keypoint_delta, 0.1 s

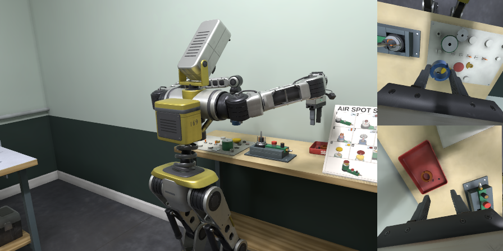R 594 383 1514, 0 100 0, -73 0 -69, 50. L 230 389 1657, -1 100 0, -74 -1 67, 45. Base. Camera 536, -1 23 97, 100 6 0

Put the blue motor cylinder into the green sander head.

R500500500 L539487453526500507478499494 B500500500
